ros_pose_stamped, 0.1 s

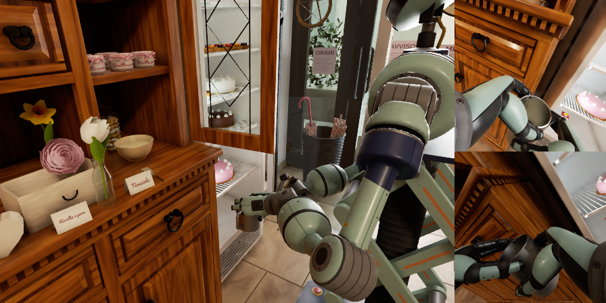R 471 156 687, 5 95 -30, 100 -5 -1, 83, tips 15 -2 124, 21 95 125, 4 97 125, -12 97 122. L 467 163 729, 48 -62 -62, -79 -61 0, 69, tips 15 -6 124, 24 -89 126, 6 -90 125, -10 -43 55. Camera 22 911 1296, 54 -75 -38, -82 -57 -3
right_pose: {position: {x: 0.4708, y: 0.1557, z: 0.6874}, orientation: {x: -0.586, y: -0.554, z: -0.427, w: 0.409}}
right_gripper: {position: 0.0831}
right_thumb: {thumb_x: 0.0152, thumb_y: -0.0019, thumb_z: 0.1242}
right_index: {index_x: 0.0209, index_y: 0.0954, index_z: 0.1254}
right_middle: {middle_x: 0.0041, middle_y: 0.0969, middle_z: 0.1252}
right_ring: {ring_x: -0.0124, ring_y: 0.0969, ring_z: 0.1216}
left_pose: {position: {x: 0.4667, y: 0.1627, z: 0.7293}, orientation: {x: 0.807, y: -0.397, z: 0.391, w: 0.194}}
left_gripper: {position: 0.0686}
left_thumb: {thumb_x: 0.0149, thumb_y: -0.0059, thumb_z: 0.1244}
left_index: {index_x: 0.0237, index_y: -0.0890, index_z: 0.1256}
left_middle: {middle_x: 0.0059, middle_y: -0.0901, middle_z: 0.1254}
left_ring: {ring_x: -0.0100, ring_y: -0.0431, ring_z: 0.0554}

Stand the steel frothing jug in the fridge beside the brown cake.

right_pose: {position: {x: 0.4706, y: 0.1558, z: 0.6875}, orientation: {x: -0.586, y: -0.554, z: -0.427, w: 0.409}}
right_gripper: {position: 0.0733}
right_thumb: {thumb_x: 0.0153, thumb_y: 0.0041, thumb_z: 0.1242}
right_index: {index_x: 0.0209, index_y: 0.0904, index_z: 0.1254}
right_middle: {middle_x: 0.0041, middle_y: 0.0919, middle_z: 0.1252}
right_ring: {ring_x: -0.0124, ring_y: 0.0919, ring_z: 0.1216}
left_pose: {position: {x: 0.4666, y: 0.1628, z: 0.7298}, orientation: {x: 0.807, y: -0.398, z: 0.391, w: 0.195}}
left_gripper: {position: 0.0537}
left_thumb: {thumb_x: 0.0167, thumb_y: -0.0339, thumb_z: 0.1215}
left_index: {index_x: 0.0229, index_y: -0.0758, index_z: 0.1253}
left_middle: {middle_x: 0.0063, middle_y: -0.0767, middle_z: 0.1233}
left_ring: {ring_x: -0.0100, ring_y: -0.0431, ring_z: 0.0553}
